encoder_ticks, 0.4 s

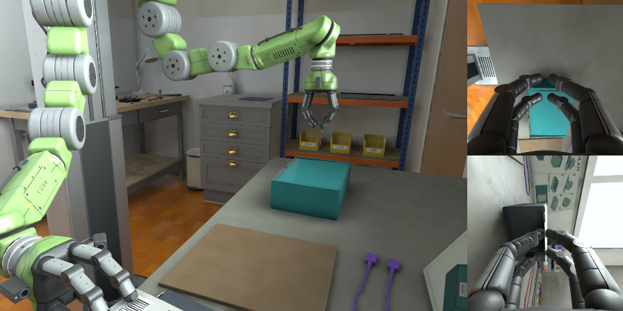R joints 59 0 37 39 115 -60 -90, 543 -596 924, 99 -15 -4, 4 -1 100, 0, tips 19 -6 147, 18 8 147, -18 8 147, -18 -7 147. L joints -2 29 59 21 50 -135 -129, 644 177 1021, 4 0 -100, 100 -2 4, 7, tips 19 12 147, 18 -12 147, -18 -12 147, -18 12 146. Torso joints 740. Base. Camera 783 -833 1189, -37 89 -27, 92 38 1
2724,2051,2466,2489,3354,1363,1021,0,19,-6,147,18,8,147,-18,8,147,-18,-7,147,2024,2381,2715,2285,2622,510,585,7,19,12,147,18,-12,147,-18,-12,147,-18,12,146,740,0,0,2048

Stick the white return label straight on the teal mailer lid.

2724,2052,2466,2489,3354,1363,1021,0,19,5,141,18,-9,139,-18,-8,139,-18,8,139,2024,2381,2715,2285,2622,510,585,8,19,12,147,18,-12,147,-18,-12,147,-18,12,147,740,0,0,2048
